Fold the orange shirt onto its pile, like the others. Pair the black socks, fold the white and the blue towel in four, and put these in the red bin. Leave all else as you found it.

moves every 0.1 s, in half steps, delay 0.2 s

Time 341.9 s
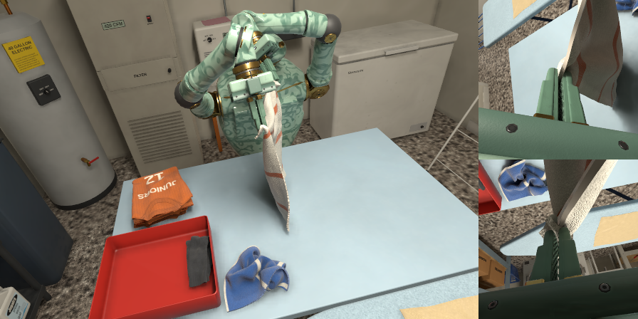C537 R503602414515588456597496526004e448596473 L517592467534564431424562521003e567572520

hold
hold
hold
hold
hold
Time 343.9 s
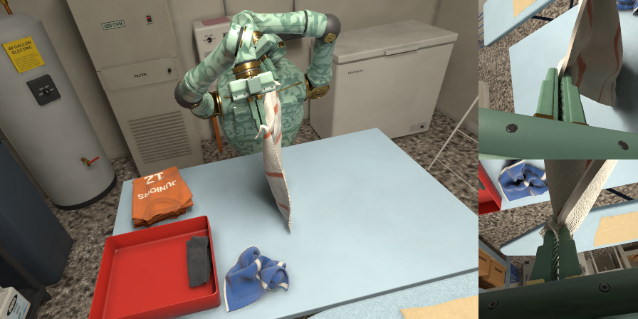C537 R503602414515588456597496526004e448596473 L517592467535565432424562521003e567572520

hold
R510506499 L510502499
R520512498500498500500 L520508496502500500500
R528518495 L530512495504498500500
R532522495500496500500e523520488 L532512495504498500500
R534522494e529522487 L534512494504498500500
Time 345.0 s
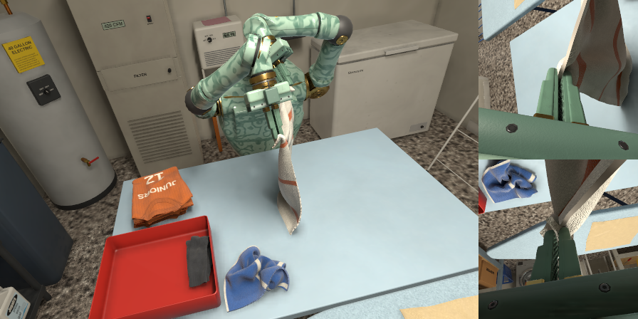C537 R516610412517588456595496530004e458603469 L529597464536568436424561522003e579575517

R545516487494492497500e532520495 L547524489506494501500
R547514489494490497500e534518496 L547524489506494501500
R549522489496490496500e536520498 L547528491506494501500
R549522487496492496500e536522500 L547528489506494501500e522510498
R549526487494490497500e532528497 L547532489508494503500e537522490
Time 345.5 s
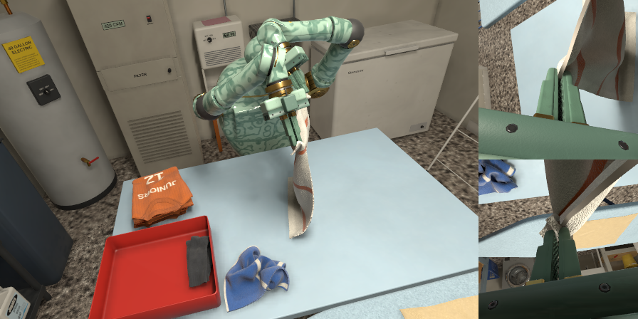C537 R527614409523585453593496538004e466608469 L541604461539572442422559521003e588579515

R547526489491488495500e526532495 L547532491508494503500e541528486
R549534487491488495500e522536496 L549538489508494503500
R549540487492488497500e528536495 L549540487510494503500
R547542487492488497500e528538495 L547542489511494505500
R545544487491488495500e521546494 L547544489509494505500
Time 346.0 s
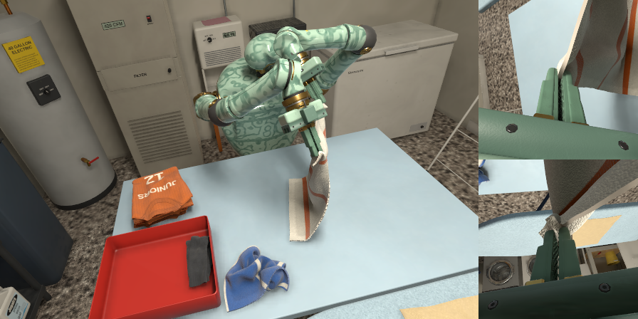C537 R540622405530581451588495546004e474616468 L554613458540577450420556521003e599585513

R541542488491488495500 L543546489508494503500
R539544492492488497500 L538550494508494503500
R535550492492490497500 L536556494508494503500
R533558490494490497500 L533562492510494503500
R531560491496490498500 L529568493510494503500
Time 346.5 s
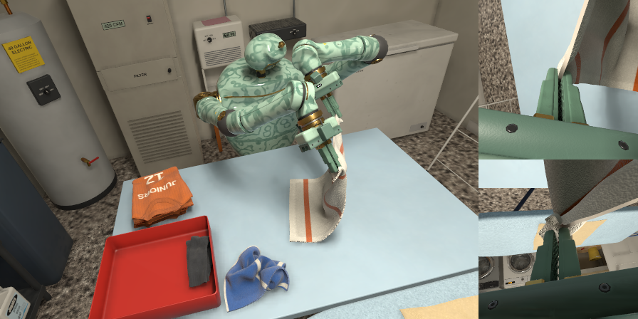C537 R552634402538577449583496556004e479627467 L566626455540582458417551521003e608595510

R529560493496490498500 L528570495508494503500e522546484
R526554495494490499500 L524562497508494503500e523546486
R518544496494492499500 L520548496508494501500
R508524497 L510526499506496501500
R502506500
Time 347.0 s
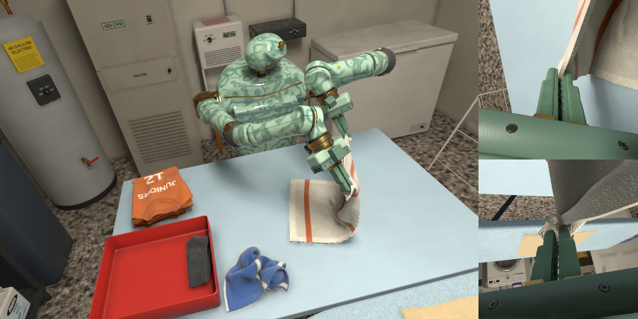C537 R560650399544574449578497563004e481637467 L573643453540586468414547521003e613605507

R500498502500498500500 L498498502
hold
hold
hold
hold
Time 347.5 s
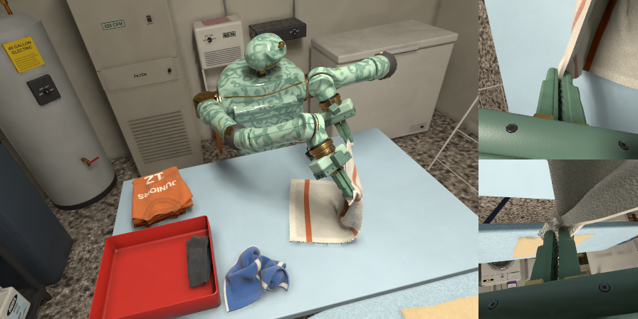C537 R560652399545573449577498564004e481638467 L574646452540587470414546521003e614606507

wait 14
R495504507502498502500 L490506505500498498500
R489510509506496501500 L481514510498496496500
R485516510510496503500 L473520515498496496500
R483520512512494503500 L469522515498496496500
R483522514510494503500 L466526518500494496500
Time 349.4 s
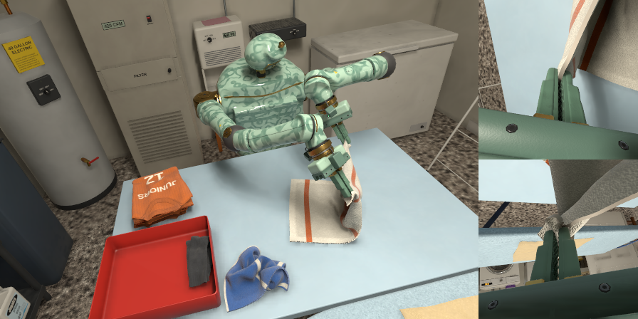C537 R558654400545576453576496565004e480639466 L571648454542586470415549519003e611605505

R479526514510496503500 L464528518500494498500
R477528514510496503500 L462530518500496498500
R479526514510494503500 L464530518500496496500
R475526515513494505500 L464532518500496496500
R471528515513496505500 L461534516499496494500
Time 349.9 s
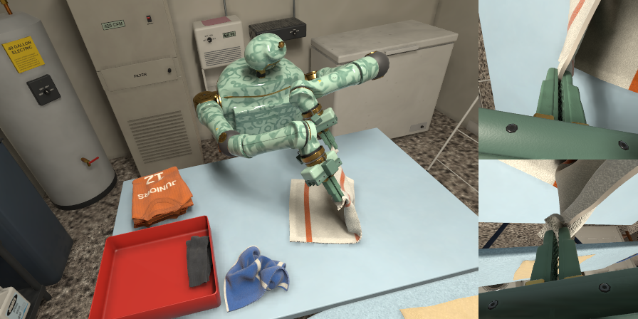C537 R553661404544581462573492568004e475643465 L562656458546584471416552515003e603602501

R469530513513496505500 L459536516499496494500e455504475
R467534514513494507500 L458538517499496494500e451508473
R465534514515494506500 L456540517499496494500
R467532514515496506500 L457540515499494494500
R467530510513496505500 L461536514499494494500
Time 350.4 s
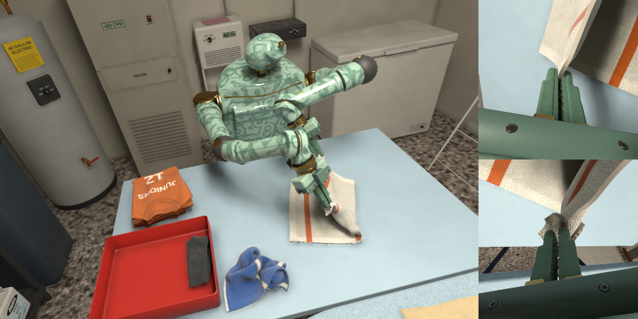C537 R545670407541587474571487570004e469647463 L551666462552581473418557511003e590603495

R471530511513496505500 L465536514499496494500
R471528509511496505500 L467534512500498496500
R475524509509496505500 L469532509500498496500
R475524509509496505500 L469530507500498496500e460522484
R475522507508496503500 L471530507500498496500e458522486
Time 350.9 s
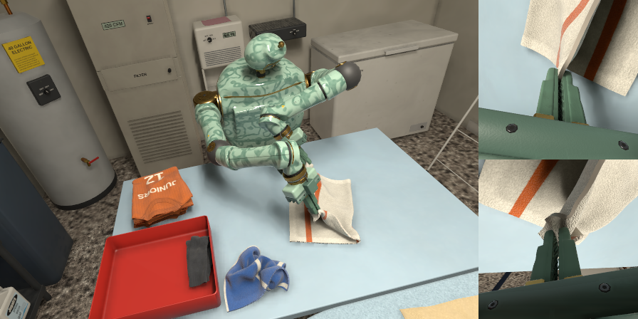C537 R538677409538591484569484570004e464650462 L541676465557578475421561508003e576605490

R479520506508496503500 L475528507500498496500e461516490
R481518506508496503500 L477524506498498496500e459514494
R483514506508496503500 L481520506498500496500e467510495
R486512503506496503500 L485516506500500496500e472510497
R492506503 L490508503e480506498
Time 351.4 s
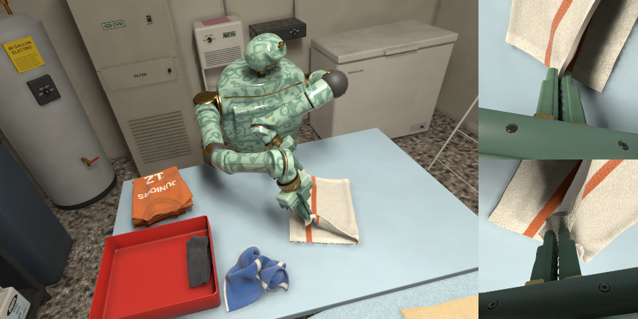C537 R532683411535593492567481571004e461651462 L535683466561575475424564506003e566609488

Le494504499
L500500502
hold
L500498500500500498500
hold
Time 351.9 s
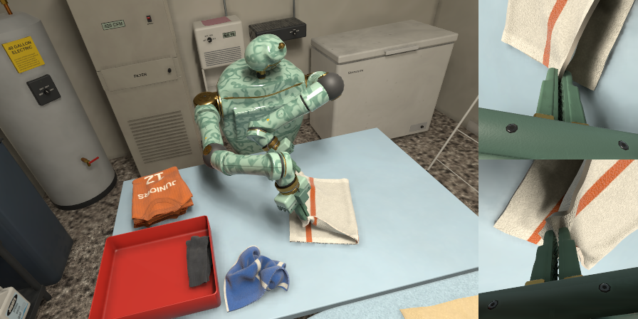C537 R531684411534594494567481572004e461652461 L534684466562575475424565506003e564610487

hold
hold
R496506500503502506500 L494506503
R492512501505506512500 L488512503
R490516499505506514500 L486516501
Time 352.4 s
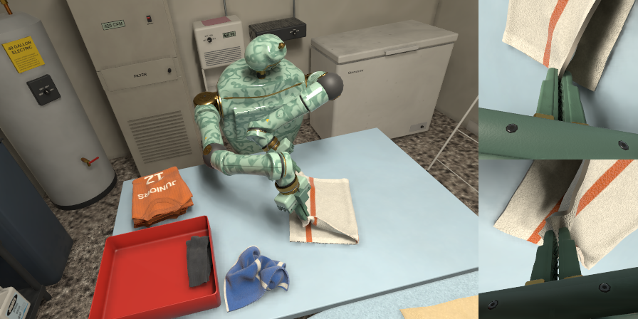C537 R531684411533594494568481571004e461651461 L533684466562574475425565506003e563610487

R490518499505506514500 L488516501
R494520501503506512500 L492516501
R498522502503506512500 L494516503
R498522502503506510500 L496514502
R500518502503506510500 L496510502
